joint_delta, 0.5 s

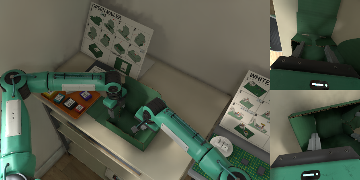R joints 92 6 -92 83 93 -73 76, 584 137 872, 4 26 -97, -2 97 26, 0. L joints 104 53 -106 103 97 -81 -43, 584 288 877, 2 -3 -100, 100 -2 2, 65. Torso joints 509. Base. Camera 81 -187 1896, 50 37 -78, 59 -81 0

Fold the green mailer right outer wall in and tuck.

R525515395641168599696500 L486497492493499508494502 T498 B500500500
